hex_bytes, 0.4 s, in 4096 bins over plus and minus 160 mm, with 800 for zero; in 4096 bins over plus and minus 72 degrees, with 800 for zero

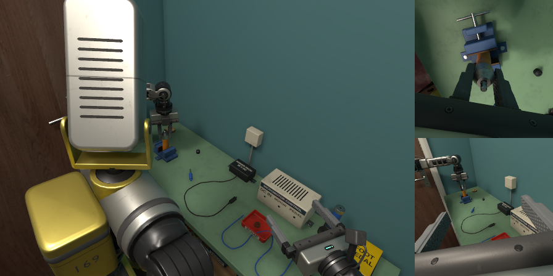R 225 467 370, -31 7 95, 94 -10 32, 110. L -143 657 911, 0 100 0, 96 0 30, 29. Base. Camera 766, 4 59 81, 100 -6 0

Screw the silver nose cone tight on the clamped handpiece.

8008008008008008000008008008077FF7FEDADFFF800800800
